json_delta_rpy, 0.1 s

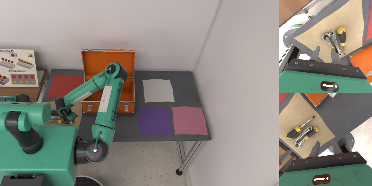R 403 -21 140, 13 -2 -99, -50 -87 -5, 41. L 450 179 97, 9 -27 -96, 76 -60 24, 39. Base. Camera -331 -364 1329, 64 -8 -77, -3 -100 8

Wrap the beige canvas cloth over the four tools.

{"right": {"position": {"x": -1.9, "y": 0.5, "z": -5.8}, "rotation": {"roll": -0.2, "pitch": -0.7, "yaw": 2.3}}, "left": {"position": {"x": -4.5, "y": 4.2, "z": -1.6}, "rotation": {"roll": 1.5, "pitch": -1.3, "yaw": -3.0}}}
